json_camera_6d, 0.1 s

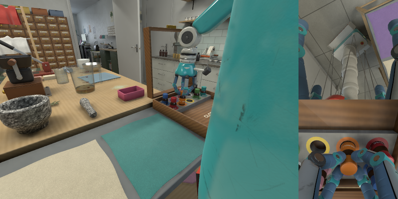R 147 -30 572, -2 92 40, -99 -5 9, 17, tips 0 -14 123, 15 0 123, 0 16 123, -16 0 123. L -378 86 -235, -1 92 40, -86 -21 47, 126, tips 0 73 123, 73 0 123, 0 -73 123, -73 0 123. Base. Head -60 24. Camera 1151, 0 -91 -41
{"right": {"position": [0.147, -0.030, 0.572], "rotation": [-0.100, 0.399, -0.911, -0.995, -0.054, 0.086], "gripper": 0.017, "thumb": [0.000, -0.014, 0.123], "index": [0.015, 0.000, 0.123], "middle": [0.000, 0.016, 0.123], "ring": [-0.016, 0.000, 0.123]}, "left": {"position": [-0.378, 0.086, -0.235], "rotation": [-0.518, 0.340, -0.785, -0.856, -0.212, 0.472], "gripper": 0.126, "thumb": [0.000, 0.073, 0.123], "index": [0.073, 0.000, 0.123], "middle": [0.000, -0.073, 0.123], "ring": [-0.073, 0.000, 0.123]}, "base": [0.000, 0.000, 0.000], "head": [-1.041, 0.420]}

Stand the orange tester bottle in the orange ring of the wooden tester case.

{"right": {"position": [0.148, -0.025, 0.574], "rotation": [-0.100, 0.399, -0.912, -0.995, -0.054, 0.086], "gripper": 0.002, "thumb": [0.000, 0.000, 0.116], "index": [-0.005, 0.000, 0.112], "middle": [0.000, -0.004, 0.112], "ring": [0.003, 0.000, 0.112]}, "left": {"position": [-0.378, 0.086, -0.235], "rotation": [-0.518, 0.340, -0.785, -0.856, -0.212, 0.472], "gripper": 0.126, "thumb": [0.000, 0.073, 0.123], "index": [0.073, 0.000, 0.123], "middle": [0.000, -0.073, 0.123], "ring": [-0.073, 0.000, 0.123]}, "base": [0.000, 0.000, 0.000], "head": [-1.041, 0.420]}
